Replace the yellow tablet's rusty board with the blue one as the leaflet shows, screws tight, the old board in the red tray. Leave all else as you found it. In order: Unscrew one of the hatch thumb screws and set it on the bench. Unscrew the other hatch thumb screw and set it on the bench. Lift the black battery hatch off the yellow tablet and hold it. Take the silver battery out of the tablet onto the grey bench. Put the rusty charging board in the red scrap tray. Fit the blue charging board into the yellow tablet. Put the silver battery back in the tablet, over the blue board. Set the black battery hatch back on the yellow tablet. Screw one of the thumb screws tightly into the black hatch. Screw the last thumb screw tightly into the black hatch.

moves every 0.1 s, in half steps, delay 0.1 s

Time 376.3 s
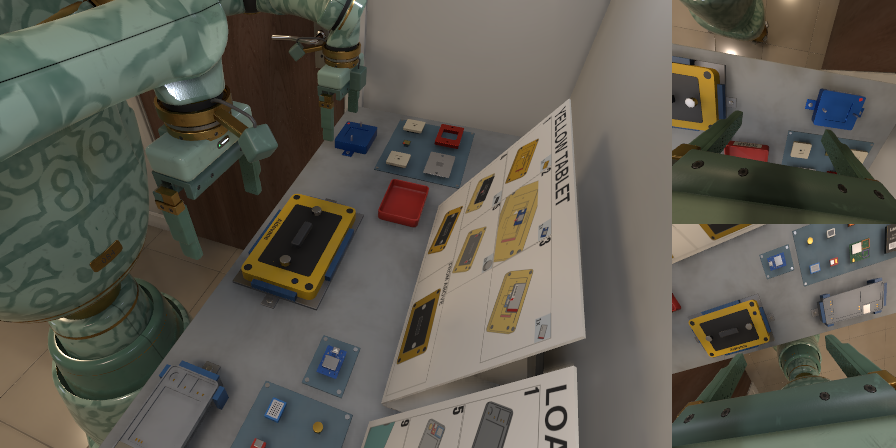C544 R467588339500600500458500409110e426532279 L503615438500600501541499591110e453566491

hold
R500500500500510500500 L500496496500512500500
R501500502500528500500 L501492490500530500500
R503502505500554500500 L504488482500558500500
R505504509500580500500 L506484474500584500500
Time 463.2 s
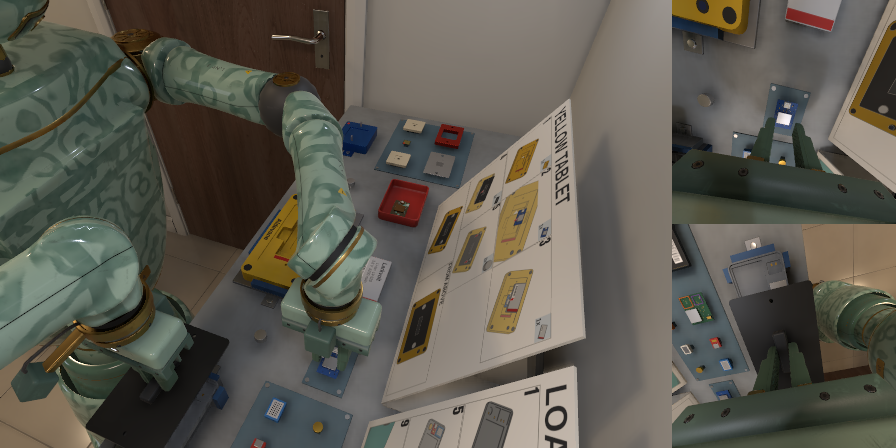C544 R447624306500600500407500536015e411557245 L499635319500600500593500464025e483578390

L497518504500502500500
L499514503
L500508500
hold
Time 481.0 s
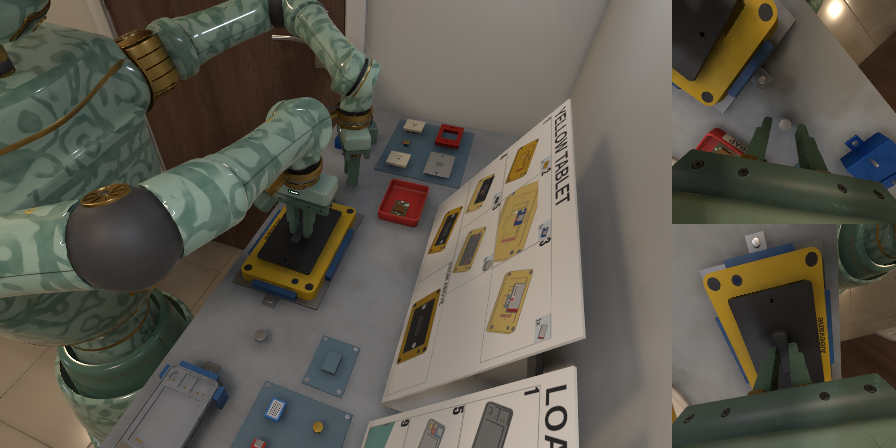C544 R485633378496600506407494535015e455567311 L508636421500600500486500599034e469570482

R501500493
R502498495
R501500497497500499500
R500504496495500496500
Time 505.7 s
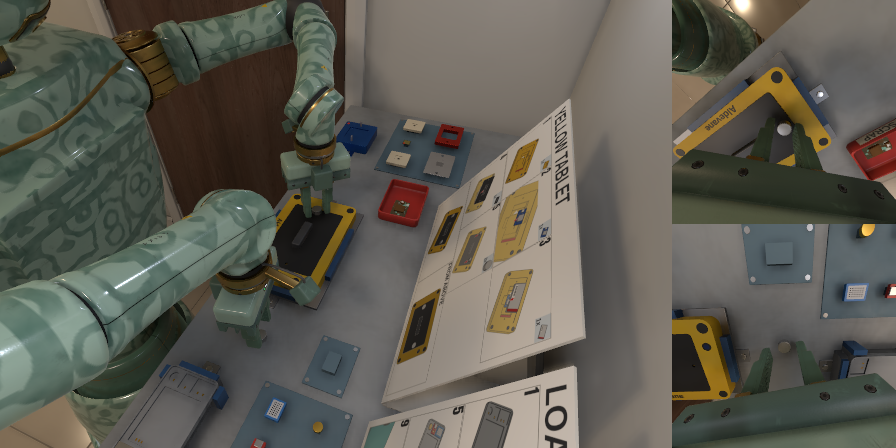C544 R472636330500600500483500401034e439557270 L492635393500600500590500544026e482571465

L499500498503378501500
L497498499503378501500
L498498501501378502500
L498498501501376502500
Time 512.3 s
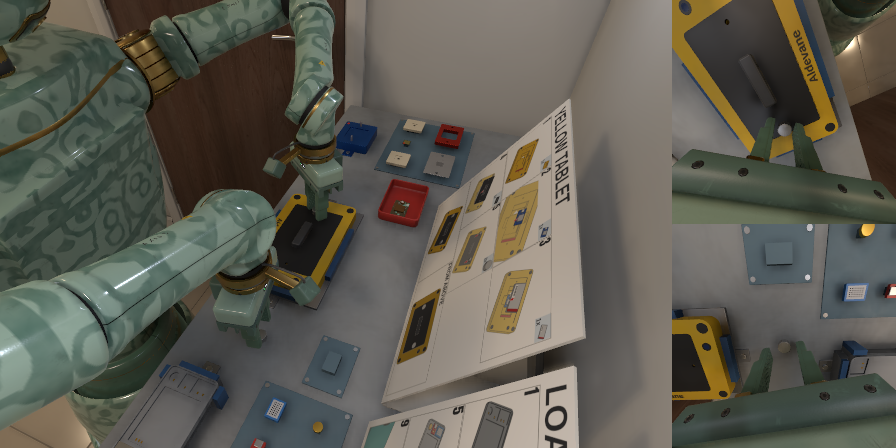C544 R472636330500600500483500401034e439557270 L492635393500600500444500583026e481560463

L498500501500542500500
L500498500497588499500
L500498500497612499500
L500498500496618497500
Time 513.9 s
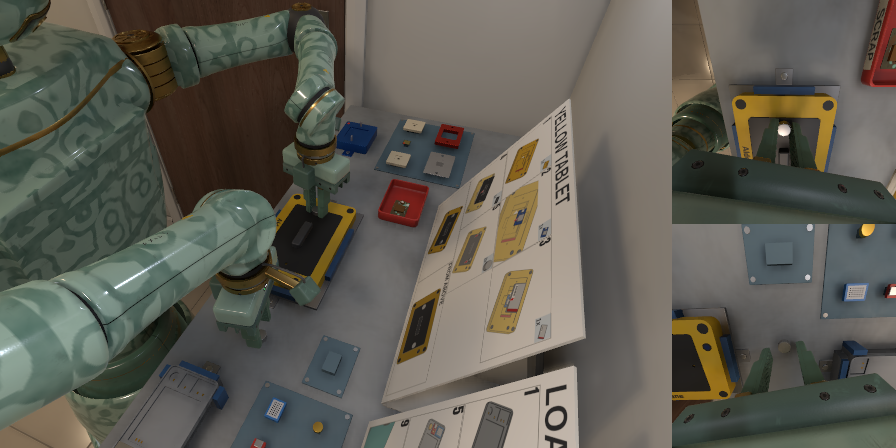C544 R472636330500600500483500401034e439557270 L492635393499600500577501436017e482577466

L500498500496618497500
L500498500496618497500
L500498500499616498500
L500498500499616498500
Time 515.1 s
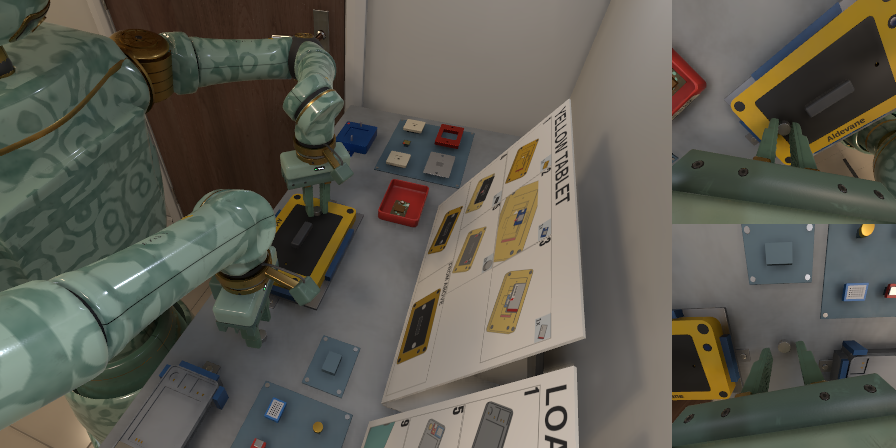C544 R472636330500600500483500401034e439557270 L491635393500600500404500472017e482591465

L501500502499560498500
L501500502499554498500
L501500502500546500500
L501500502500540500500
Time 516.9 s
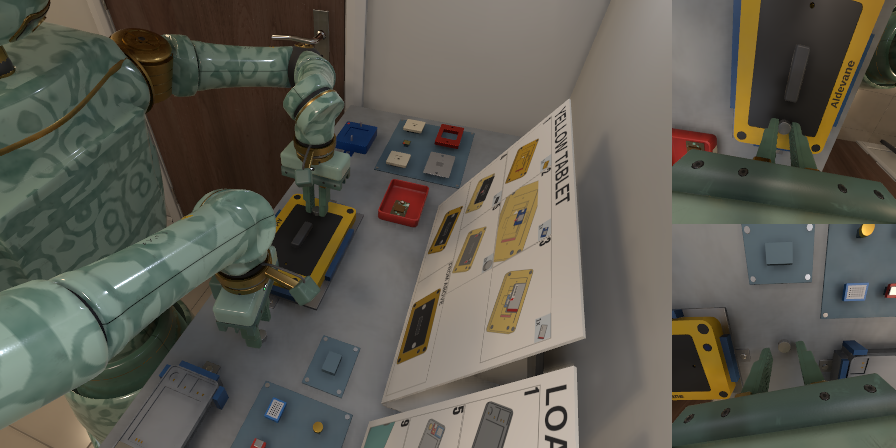C544 R472636330500600500483500401034e439557270 L491635393500600500408500538017e481596464

R500510500
R499520498
R497522499
R497518499
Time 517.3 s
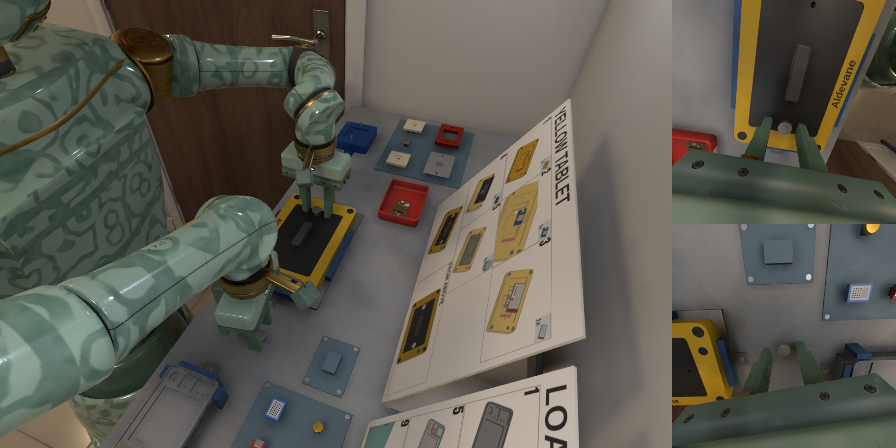C544 R472639330500600500483500401034e440558270 L492635393500600500408500538034e481596464

R498510501
hold
hold
R500500500500500500475
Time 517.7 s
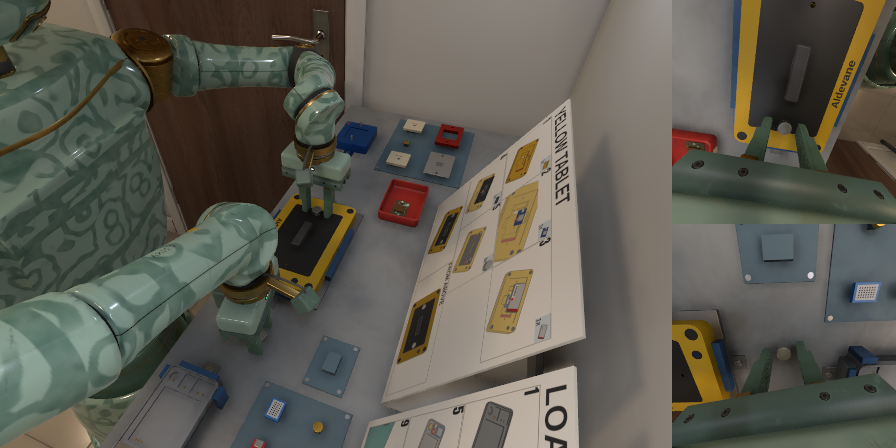C544 R472641330500600500483500401034e440560270 L492635393500600500408500538034e481596464

hold
hold
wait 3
R497486499500496500500 L500482500500498500500
R498470501500490500500 L501466502500494500509
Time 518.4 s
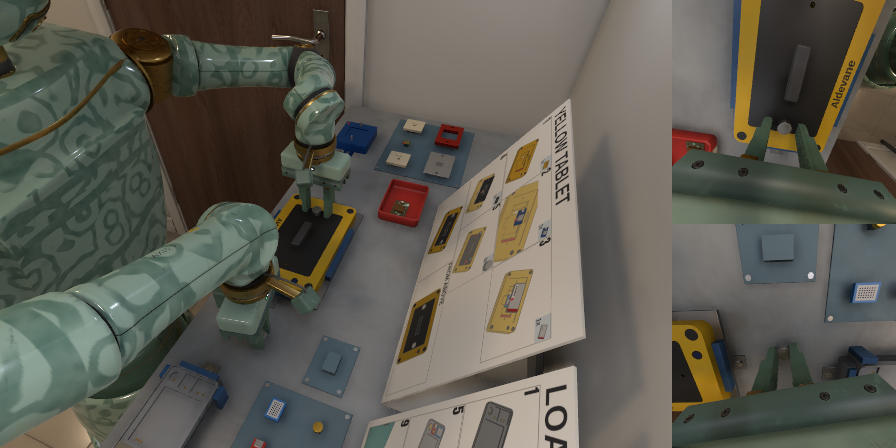C544 R472641330500600500483500401017e440560270 L492635393500600500408500538034e481596464

R502452512500482500500 L507452512500482500500
R505446529500474500500 L514452529500470500520
R511460558500470500500 L528460551500464500500
R516480584500468500500 L537474568500464500520
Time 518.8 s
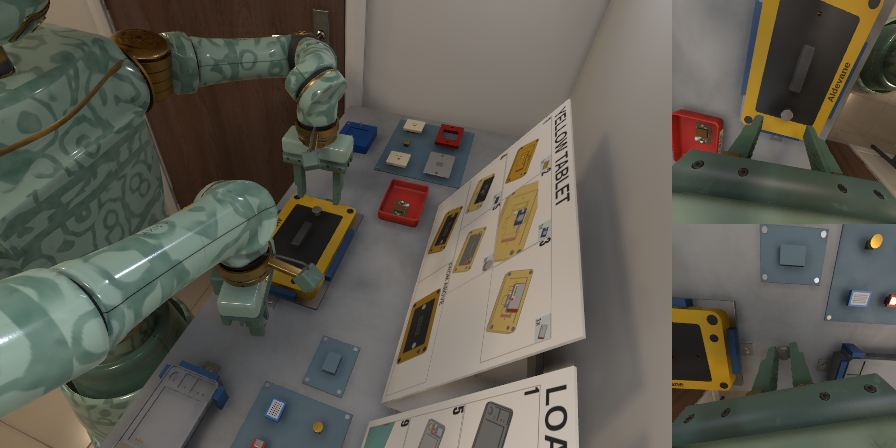C544 R473632332500600500495500400017e440555272 L493627396500600500404500527063e481589466

R520494599500468500500 L544482576500464500500
R520496599502470499500 L545484578500462500527
R517498589502472499500 L543482575500462500500
R515502574501476497500 L539482572502466499500
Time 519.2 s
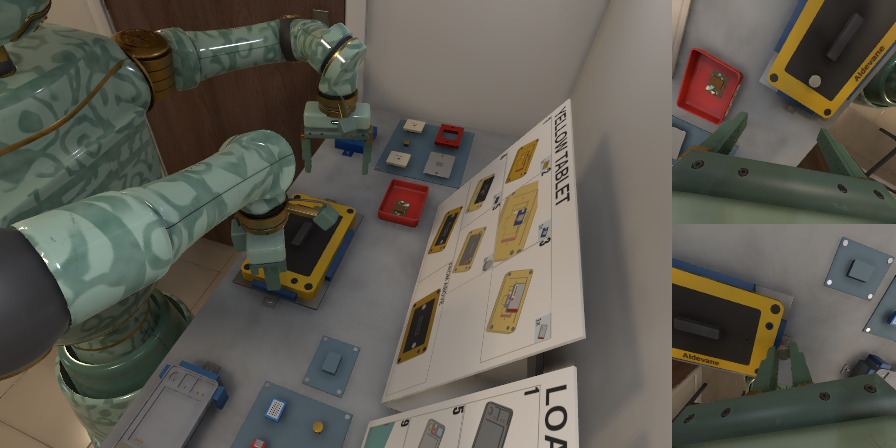C544 R477630351499600500518500402017e447554288 L502622411500600499400500500110e475585477

R510512547501482497500 L531486556502474499500
R504518523502486499500 L520490537500482500500
R501514506 L511494517500490500500
hold
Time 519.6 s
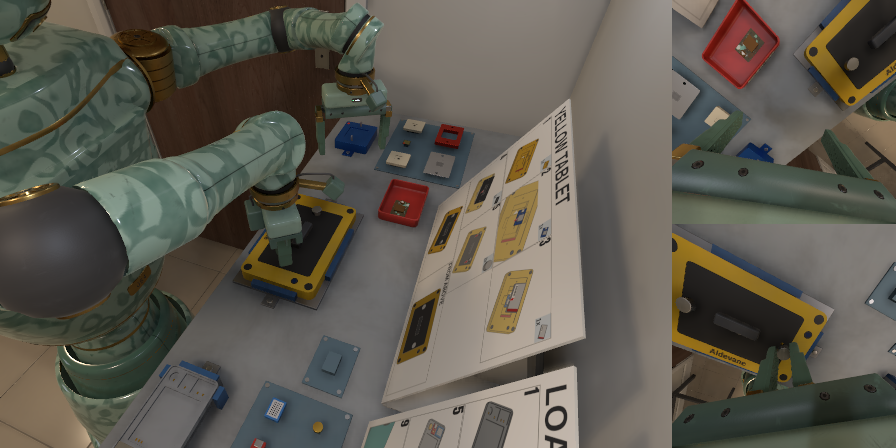C544 R479632362500600500532500405017e451557298 L508619423500600499402500481110e470583482

hold
L497500499
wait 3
R498502501
R497504504
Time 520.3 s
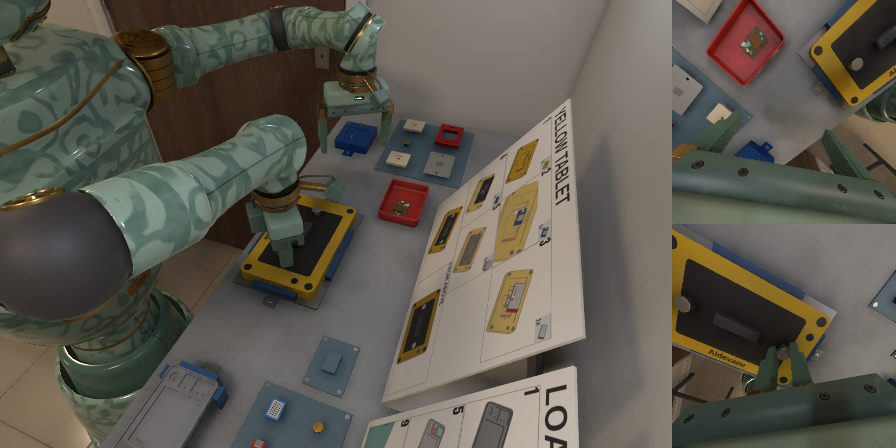C544 R479633362500600500533500405017e451557298 L509619424500600500402500479110e469583483

R499506503
R498504501
R497504499
hold
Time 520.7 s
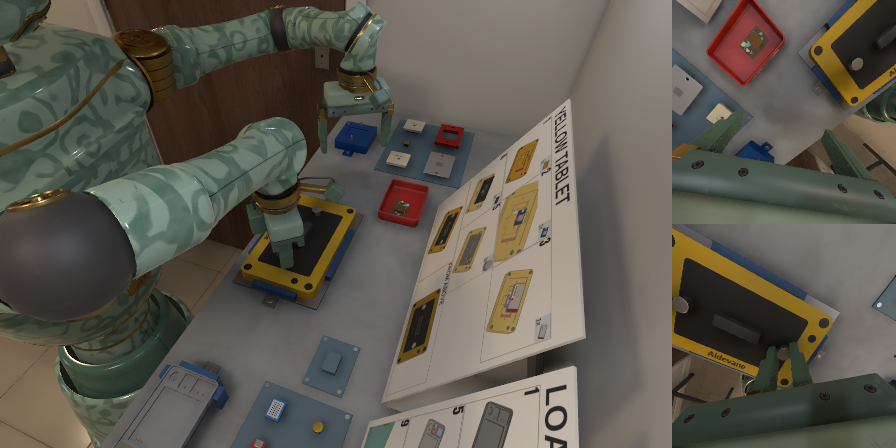C544 R479634362500600500533500405017e451558299 L509619424500600500402500479110e470583483

R500502500
R500500500
hold
hold
hold
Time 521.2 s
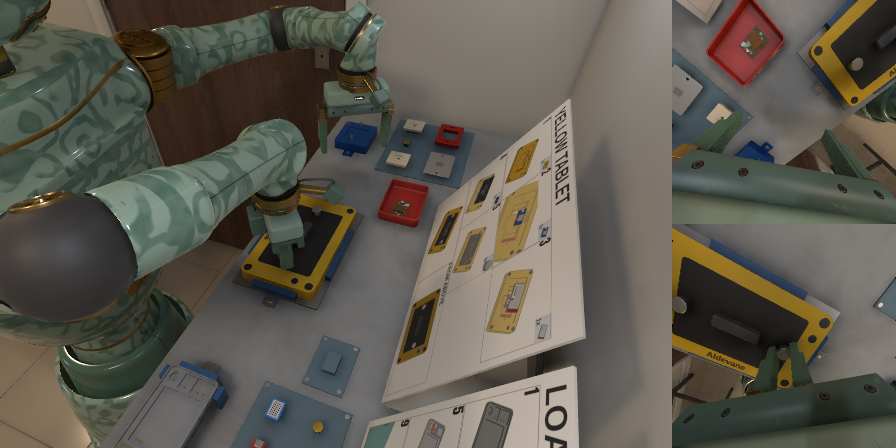C544 R479634362500600500533500405017e451558299 L509619424500600500402500479110e469583483

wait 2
R498502501
R498506501500508500500
R500504500500550500500
R500502500500596500500
R500502500500620500500
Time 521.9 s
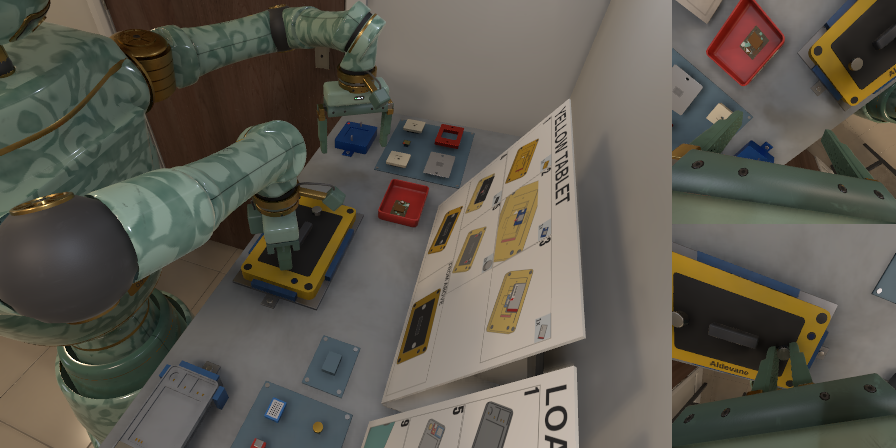C544 R479635362500600500510500401017e452559299 L509619424500600500402500479110e469583483

R500502500498624501500
R499502498498624501500
R499500498498626501500
R499500498498628501500
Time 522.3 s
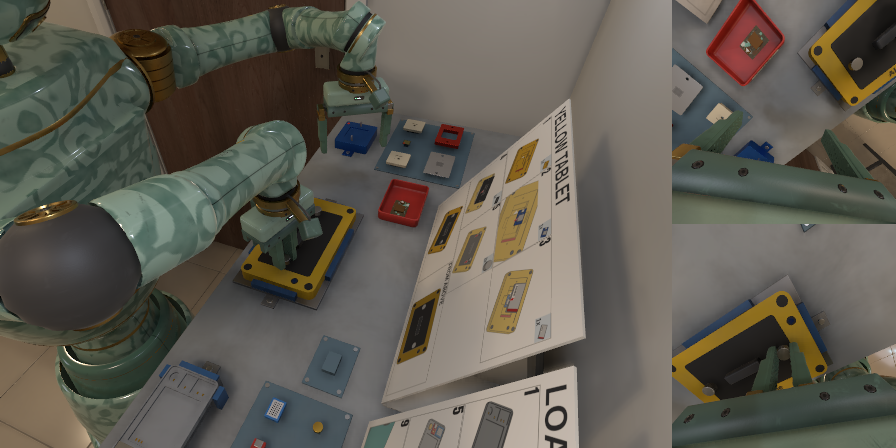C544 R479635362500600500429500429017e452560298 L509619424500600500402500479110e469583483

R499500498498626501500
R499500498498626501500
R499500498498626501500
R499500498498626501500e504518498
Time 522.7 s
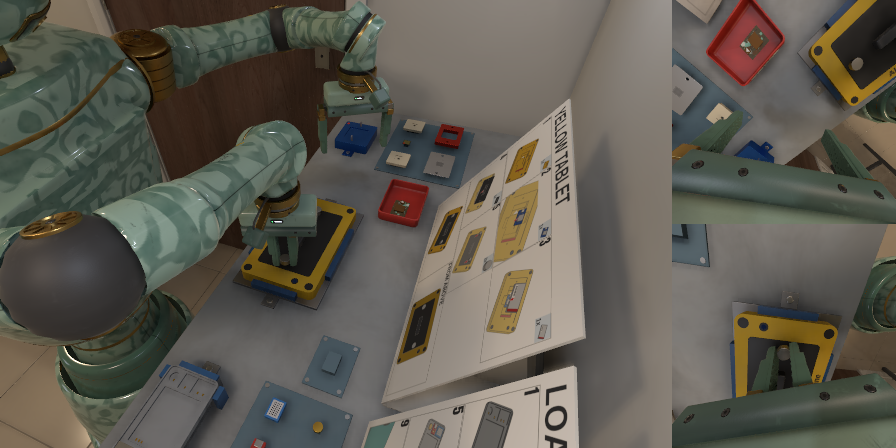C544 R479635362500600500401500511017e452562297 L509619424500600500402500479110e470583483

R497500499498626501500
R497500499498626501500
R497500499498626501500
R498500501498626501500
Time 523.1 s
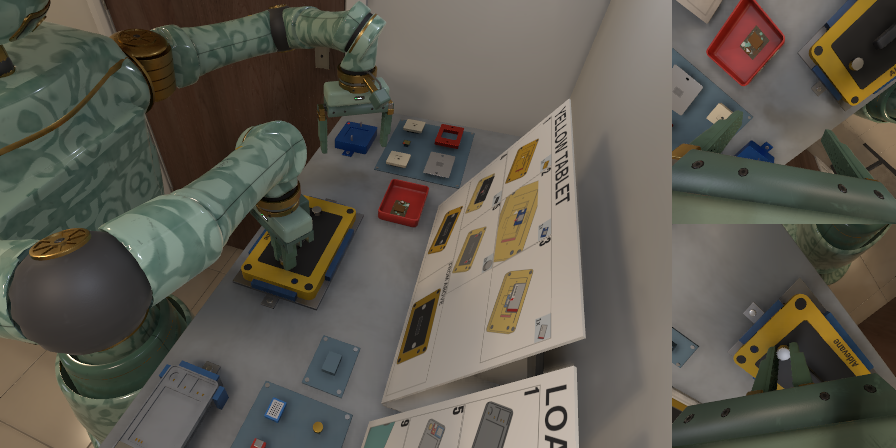C544 R479635362500600500447500585017e453565296 L509619424500600500402500479110e469583483

R498500501498626501500
R498500501500626500500
R498500501500626500500e502528492
R498500501498626501500
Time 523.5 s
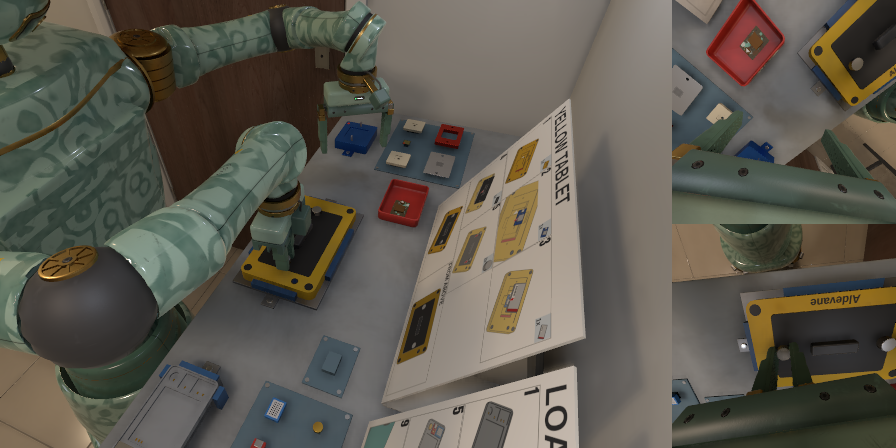C544 R479635362500600500534500594017e453569295 L509619424500600500402500479110e469583482

R498500501498624501500
R498500501498624501500
R498500501500626500500
R498500501500626500500
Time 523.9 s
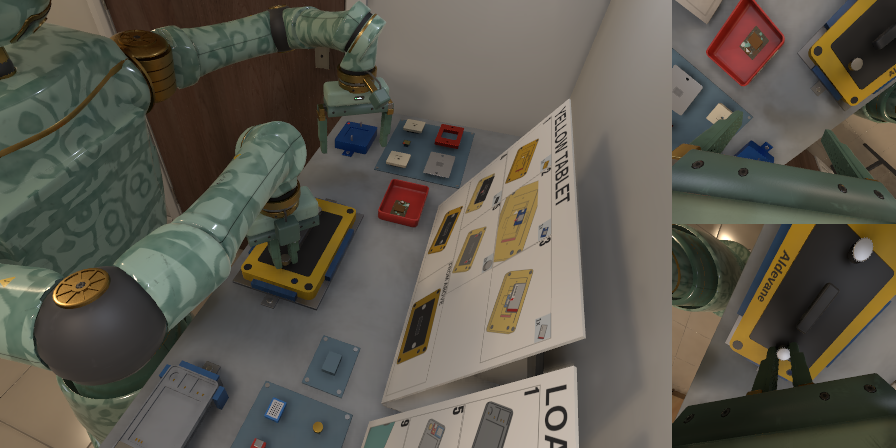C544 R479635362500600500595500532017e454574295 L509619424500600500402500479110e470583483

R500500500500618500500
R500500500500576500500
R500500500501530502500
hold
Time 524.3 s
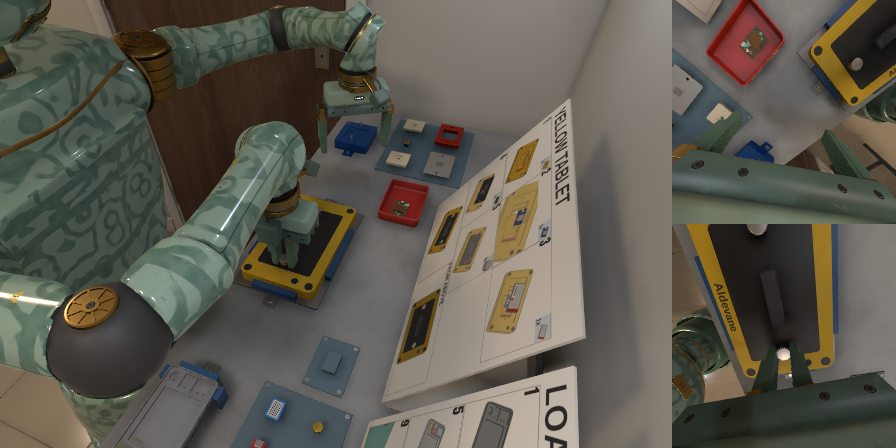C544 R479635362500600500594500467017e454579294 L509619424500600500402500479110e470583483

hold
R500500500500450500510
R498500501500400500509
R498498501500376500500
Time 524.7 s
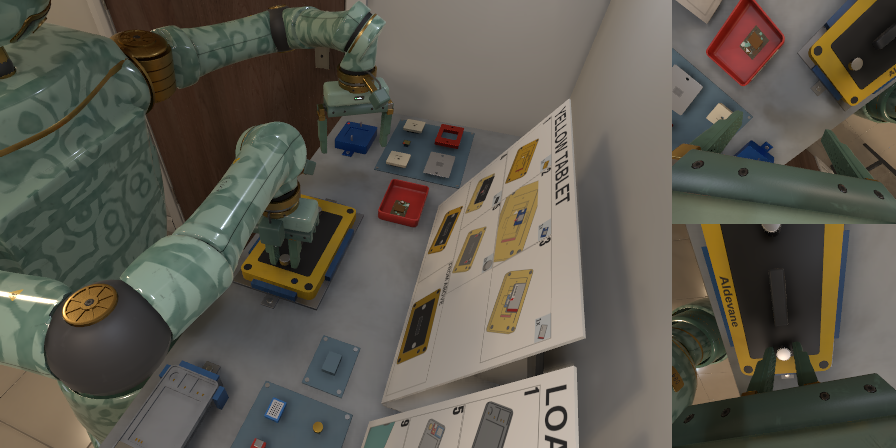C544 R479635362500600500599500488026e454578294 L509619424500600500402500479110e470583483

R497498499500374500500
R497498499502374499500
R497496499503376501500
R499496498500374500500
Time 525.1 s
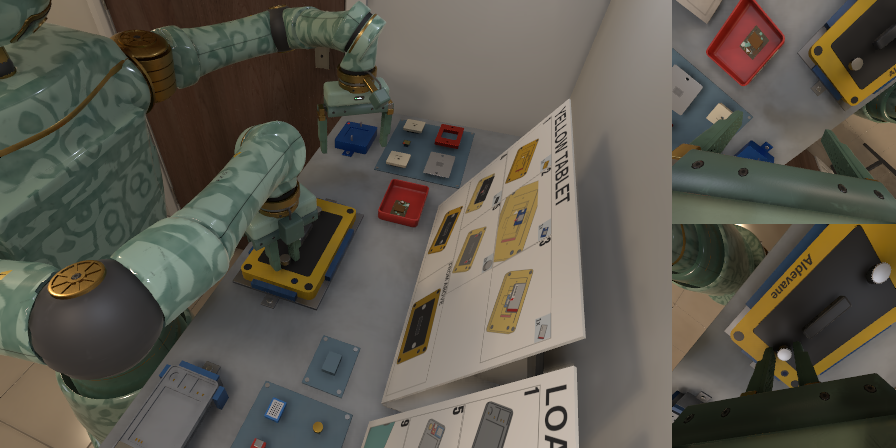C544 R479635362500600500571500570026e453572295 L509619424500600500402500479110e470583483

R500498500500374500500
R498500501500374500500
R498498501502374499500
R498498501502374499500
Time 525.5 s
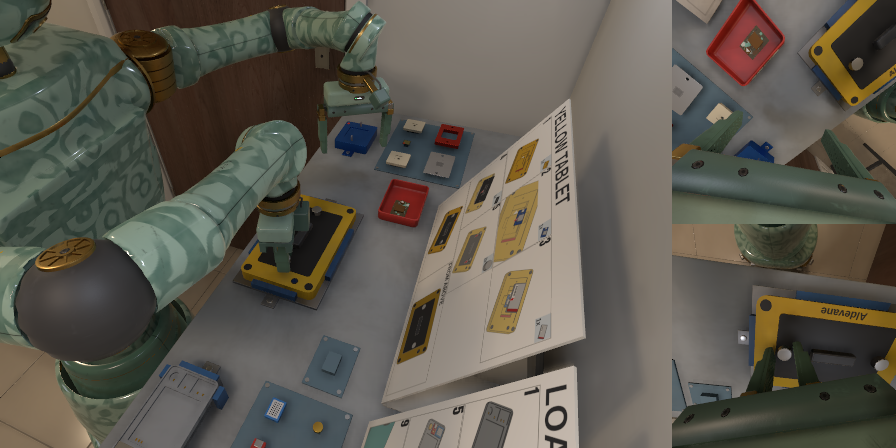C544 R479635362500600500489500599026e453568296 L509619424500600500402500479110e470583483

R500498500502376499500
R500500500500374500500
R499500498500374500500
R497500499500374500500
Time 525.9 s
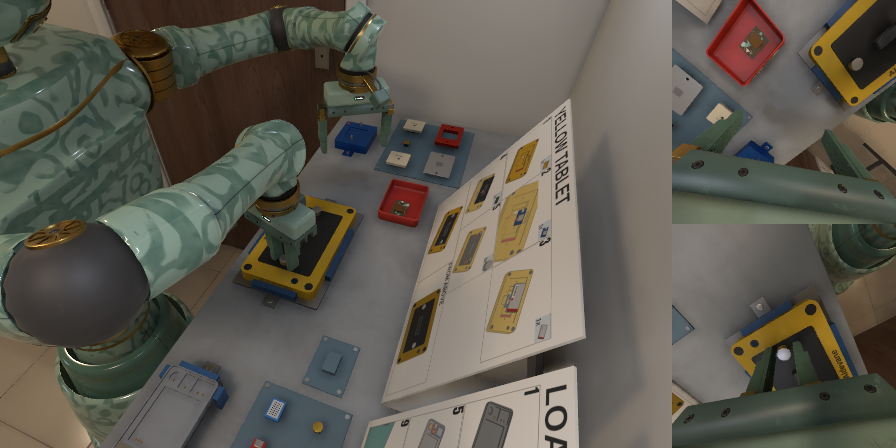C544 R479635362500600500416500554026e453564297 L509619424500600500402500479110e470583483

R500498500502374499500
R500498500502376499500
R500498500500376500500
R498498501500374500500
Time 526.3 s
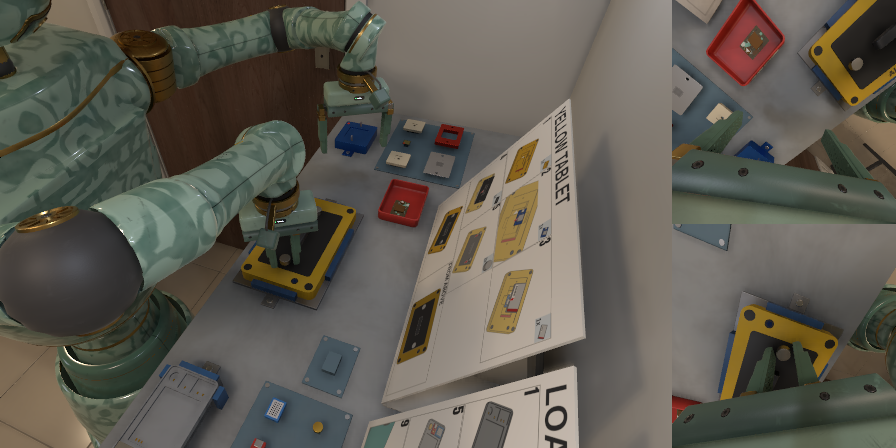C544 R479635362501600500405501468026e452561297 L509619424500600500402500479110e470583483

R498498501500374500500
R497500499501376502500
R500500500500376500500
R500500500500374500500
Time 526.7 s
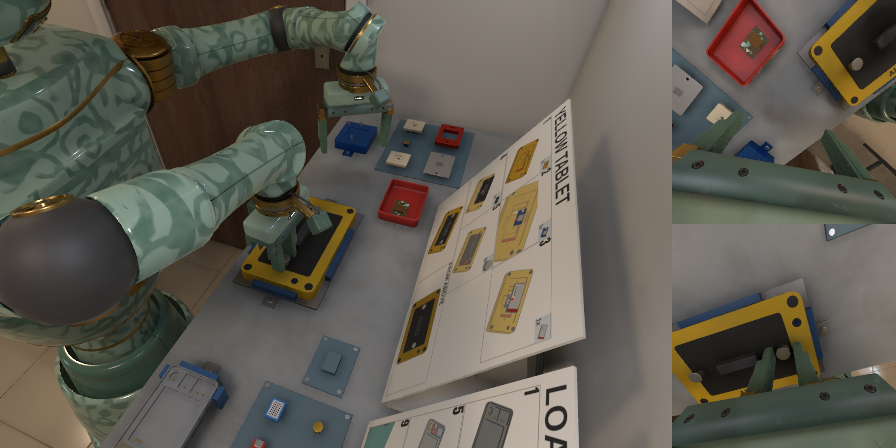C544 R479635362500600500466500406026e452559298 L509619424500600500402500479110e470583483

R498498501500382500500
R497498499500424500500
R499500498500478500483
R500500500500544500500
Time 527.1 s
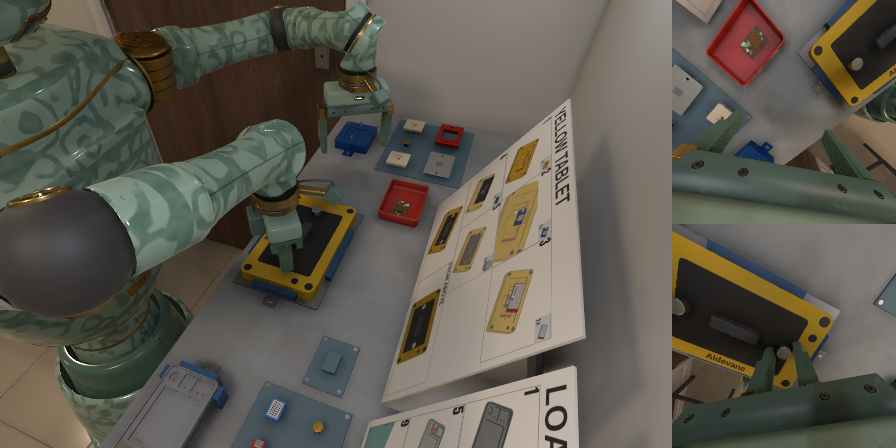C544 R478635362500600500532500405026e451557299 L509619424500600500402500479110e470583483

R500500500500596500500
R500498500500622500500
R500498500500626500500e503516494
R500498500500626500500
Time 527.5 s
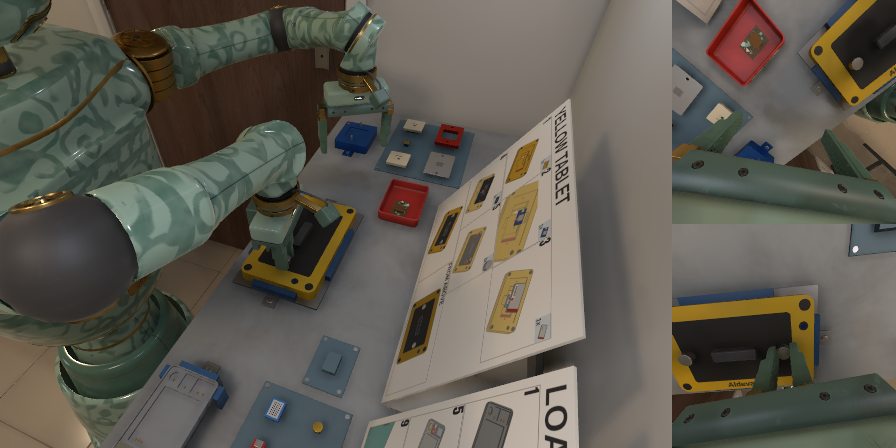C544 R479635362500600500467500406017e452558299 L509619424500600500402500479110e470583483

R497498499498626501500
R497498499498626501500
R497498499498626501500
R497498499498626501500
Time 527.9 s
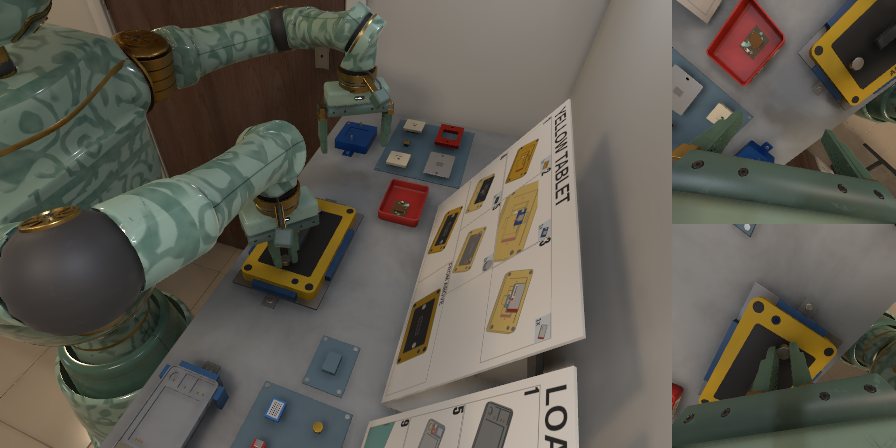C544 R479635362500600500405500467017e452561298 L509619424500600500402500479110e470583483

R497498499498626501500
R496498497498626501500
R496498497500626500500
R495498498498626501500
